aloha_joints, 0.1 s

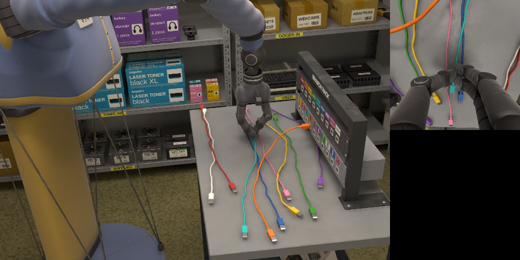R joints 104 16 -123 108 -56 5 -18, 676 12 34, -1 3 -100, -95 -31 0, 0, tips 0 -9 176, 15 5 178, -15 5 178. Torso joints 779. Base. Camera 882 -1336 802, -25 83 -49, 96 25 -7
[1.816, 0.276, -2.155, 1.884, -0.981, 0.080, -0.320, 0.00, 0.000, -0.009, 0.176, 0.015, 0.005, 0.178, -0.015, 0.005, 0.178, 0.779, 0.000, 0.000, 0.000]

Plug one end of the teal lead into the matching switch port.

[1.807, 0.275, -2.158, 1.879, -0.978, 0.072, -0.323, 0.00, 0.000, -0.008, 0.176, 0.015, 0.004, 0.177, -0.015, 0.004, 0.177, 0.779, 0.000, 0.000, 0.000]
